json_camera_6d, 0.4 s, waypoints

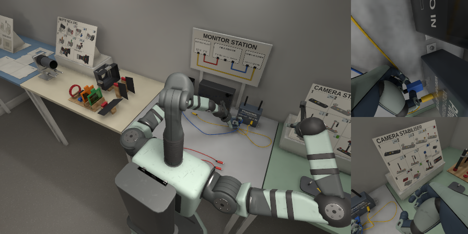R 494 41 868, -28 -3 96, 93 22 28, 13, tips 14 21 91, 14 57 92, 5 37 62, -9 34 55. L 405 32 1241, 99 0 13, 9 -76 -64, 2, tips 14 -30 91, 16 -50 91, 6 -38 53, -9 -36 47. Base. Camera 955, 1 -70 -71
{"right": {"position": [0.494, 0.041, 0.868], "rotation": [0.223, -0.974, 0.032, 0.935, 0.223, 0.277], "gripper": 0.013, "thumb": [0.014, 0.021, 0.091], "index": [0.014, 0.057, 0.092], "middle": [0.005, 0.037, 0.062], "ring": [-0.009, 0.034, 0.055]}, "left": {"position": [0.405, 0.032, 1.241], "rotation": [-0.103, -0.644, 0.758, 0.086, -0.765, -0.638], "gripper": 0.002, "thumb": [0.014, -0.030, 0.091], "index": [0.016, -0.050, 0.091], "middle": [0.006, -0.038, 0.053], "ring": [-0.009, -0.036, 0.047]}, "base": [0.000, 0.000, 0.000]}

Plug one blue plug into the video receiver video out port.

{"right": {"position": [0.494, 0.041, 0.868], "rotation": [0.224, -0.974, 0.031, 0.935, 0.223, 0.277], "gripper": 0.014, "thumb": [0.014, 0.021, 0.091], "index": [0.014, 0.057, 0.092], "middle": [0.005, 0.037, 0.062], "ring": [-0.009, 0.034, 0.055]}, "left": {"position": [0.407, 0.027, 1.252], "rotation": [-0.113, -0.629, 0.769, 0.091, -0.777, -0.622], "gripper": 0.000, "thumb": [0.015, -0.034, 0.089], "index": [0.016, -0.046, 0.089], "middle": [0.006, -0.038, 0.053], "ring": [-0.009, -0.036, 0.047]}, "base": [0.000, 0.000, 0.000]}
